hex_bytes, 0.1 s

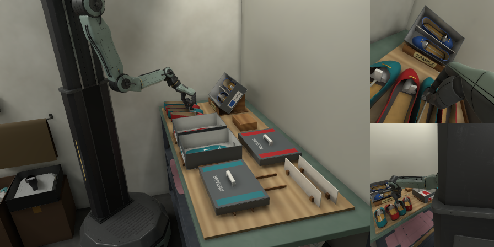R -24 691 1785, 1 100 1, 100 -1 -1, 0, tips 20 45 149, 22 67 151, 8 53 89, -13 49 79. Base. Camera 767, -3 41 91, 100 7 0

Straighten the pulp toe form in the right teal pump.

800800800800800800FFF7F380F803800800800800800800800800800800800800
